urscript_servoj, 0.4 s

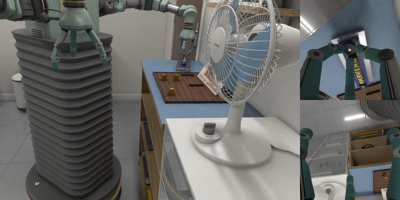R joints 99 54 -80 125 -119 126 119, 384 -239 199, 0 0 -100, 0 100 0, 142, tips 0 -82 147, 71 41 147, -71 41 147. L joints 18 94 -29 84 -113 95 0, 333 649 64, 0 -1 -100, 80 60 0, 25, tips 0 20 146, 18 -10 146, -18 -10 147. Torso joints 356. Base. Camera 950 -710 391, -49 77 -41, 83 55 5
servoj([1.7366, 0.9348, -1.3923, 2.1871, -2.0850, 2.2019, 2.0800]) # right
rq_move(0) # right
set_thumb([0.000, -0.082, 0.147]) # right
set_index([0.071, 0.041, 0.147]) # right
set_middle([-0.071, 0.041, 0.147]) # right
servoj([0.3090, 1.6428, -0.5006, 1.4690, -1.9750, 1.6561, 0.0069]) # left
rq_move(210) # left
set_thumb([0.000, 0.020, 0.146]) # left
set_index([0.018, -0.010, 0.146]) # left
set_middle([-0.018, -0.010, 0.147]) # left
set_torso([0.356])
set_base([0.000, 0.000, 0.0000])

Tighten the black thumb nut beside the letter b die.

servoj([0.3477, 1.6416, -0.5385, 1.4745, -1.9792, 1.6521, 1.1241]) # left
set_middle([-0.018, -0.010, 0.146]) # left
